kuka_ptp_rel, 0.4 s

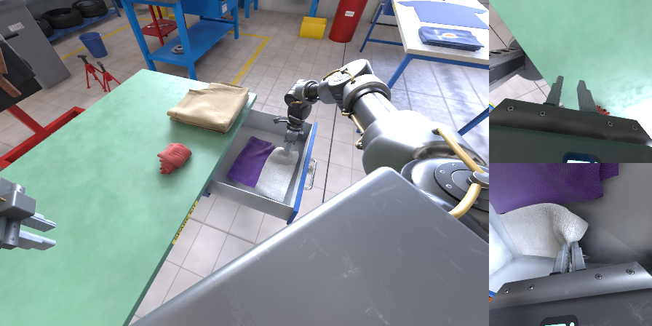R joints 79 43 -127 52 -57 37 -114, 495 -488 685, -22 27 -94, 59 -73 -35, 6. L joints 132 35 -120 137 -63 20 -83, 386 240 1001, 0 0 -100, 100 0 0, 28. Torso joints 678. Base. Head -30 54. Camera 113 -37 1365, 51 -29 -81, -50 -87 0

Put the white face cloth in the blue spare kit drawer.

R: PTP_REL {A1 -3.33, A2 -4.42, A3 -4.32, A4 -10.34, A5 1.84, A6 8.39, A7 -2.52}
R: GRIP(46.5)
L: PTP_REL {A1 0.12, A2 0.05, A3 0.08, A4 0.30, A5 0.03, A6 -0.04, A7 0.27}
